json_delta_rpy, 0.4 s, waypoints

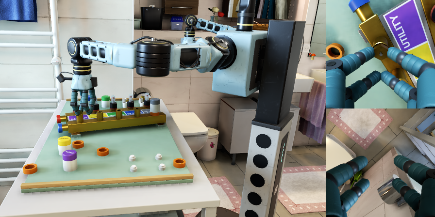R 473 -308 188, 0 0 -100, -1 100 0, 34, tips 18 -25 131, 19 25 131, -19 25 131, -19 -24 131. L 417 498 100, 0 0 -100, 46 -89 0, 13, tips 19 15 130, 19 -14 131, -19 -6 128, -19 7 128. Base. Camera -353 1134 432, 54 -79 -31, -82 -57 4

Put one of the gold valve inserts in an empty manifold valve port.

{"right": {"position": {"x": -0.1, "y": 0.0, "z": 0.0}, "thumb": {"thumb_x": 0.1, "thumb_y": -0.3, "thumb_z": 0.0}, "index": {"index_x": 0.0, "index_y": -0.4, "index_z": -0.1}, "middle": {"middle_x": 0.0, "middle_y": -0.1, "middle_z": 0.1}, "ring": {"ring_x": 0.0, "ring_y": 0.2, "ring_z": 0.1}}, "left": {"position": {"x": 0.2, "y": -0.3, "z": 0.6}, "grip": 0.14, "thumb": {"thumb_x": 0.0, "thumb_y": 2.3, "thumb_z": 0.3}, "index": {"index_x": 0.0, "index_y": -2.1, "index_z": 0.0}, "middle": {"middle_x": 0.0, "middle_y": -2.1, "middle_z": 0.1}, "ring": {"ring_x": 0.0, "ring_y": 2.1, "ring_z": 0.0}}}
